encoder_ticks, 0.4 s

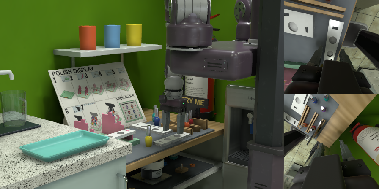R joints 26 33 25 95 1 27 -75, 416 -360 236, 0 1 -100, 74 -67 -1, 53. L joints -46 59 32 83 -1 6 -42, 305 -68 52, -1 1 -100, -100 0 1, 57. Torso joints 855. Base. Camera -646 1193 493, 65 -74 -19, -75 -66 0
2342,2427,2327,3133,2064,2354,1196,53,1521,2717,2417,2993,2033,2119,1568,57,855,0,0,2048

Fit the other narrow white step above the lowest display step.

2378,2476,2321,3087,2046,2355,1202,53,1522,2718,2419,2993,2040,2113,1561,57,855,0,0,2048
